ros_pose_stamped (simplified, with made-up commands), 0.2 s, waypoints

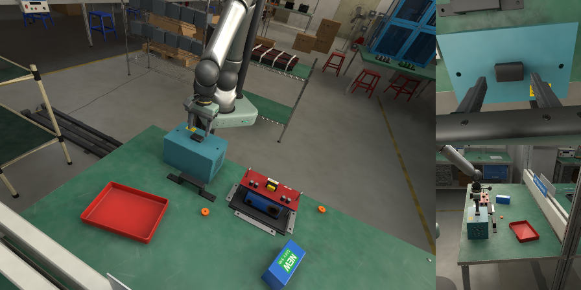R 341 -234 186, 0 0 -100, -74 -67 0, 64. Base. Camera 949 -491 662, -67 39 -63, 37 91 17
pose: {position: {x: 0.3407, y: -0.2339, z: 0.1863}, orientation: {x: 0.913, y: -0.407, z: 0.000, w: 0.000}}
gripper: {position: 0.0637}
base: {forward: 0.0000, left: 0.0000, turn_left: 0.000}

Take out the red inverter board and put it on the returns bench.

pose: {position: {x: 0.3639, y: -0.2191, z: 0.2033}, orientation: {x: 0.913, y: -0.407, z: -0.001, w: 0.001}}
